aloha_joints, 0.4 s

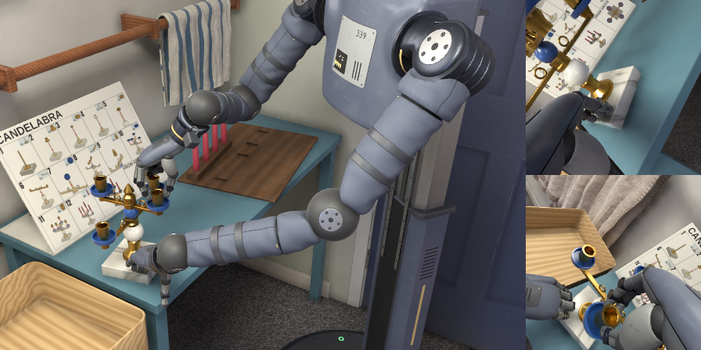R joints 24 23 -44 114 1 -99 65, 496 -136 221, 0 1 -100, 93 -37 -1, 18, tips 13 30 124, 24 64 125, 7 63 125, -10 43 56, -22 42 51. L joints 33 -1 -41 45 69 -48 -81, 533 -66 32, 11 -16 -98, -10 98 -17, 96, tips 15 12 123, 21 -106 124, 4 -106 125, -13 -107 122, -28 -104 102. Torso joints 847. Base. Camera 735 935 882, -36 -79 -49, -91 40 3
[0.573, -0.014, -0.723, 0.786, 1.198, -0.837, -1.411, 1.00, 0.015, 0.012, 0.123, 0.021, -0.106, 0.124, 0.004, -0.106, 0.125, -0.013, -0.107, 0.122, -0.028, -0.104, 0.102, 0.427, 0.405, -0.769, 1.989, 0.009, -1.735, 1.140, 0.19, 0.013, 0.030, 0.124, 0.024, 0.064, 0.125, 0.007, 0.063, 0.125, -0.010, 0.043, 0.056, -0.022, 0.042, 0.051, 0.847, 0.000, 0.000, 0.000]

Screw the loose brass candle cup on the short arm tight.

[0.576, -0.017, -0.727, 0.776, 1.191, -0.836, -1.405, 1.00, 0.015, 0.012, 0.123, 0.021, -0.105, 0.124, 0.004, -0.105, 0.126, -0.013, -0.107, 0.122, -0.028, -0.104, 0.102, 0.428, 0.408, -0.768, 1.992, 0.014, -1.731, 1.134, 0.21, 0.013, 0.028, 0.124, 0.024, 0.066, 0.125, 0.007, 0.065, 0.125, -0.011, 0.043, 0.056, -0.021, 0.041, 0.051, 0.847, 0.000, 0.000, 0.000]
